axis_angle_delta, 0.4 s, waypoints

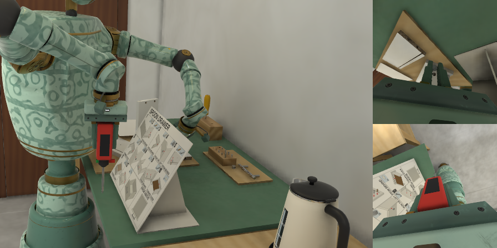R 328 -272 250, -6 5 -100, -85 -53 2, 42. L 366 210 84, -43 24 -87, -25 -96 -14, 12. Base. Camera 868 -1243 644, -29 92 -28, 95 32 7

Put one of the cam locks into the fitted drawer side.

right position: 0.0 0.0 0.1; gripper: 3.2
left position: -4.7 -0.3 -0.1; rotation: -0.09 0.88 -0.46 16.3; gripper: 0.0
base: 0.0 0.0 0.0
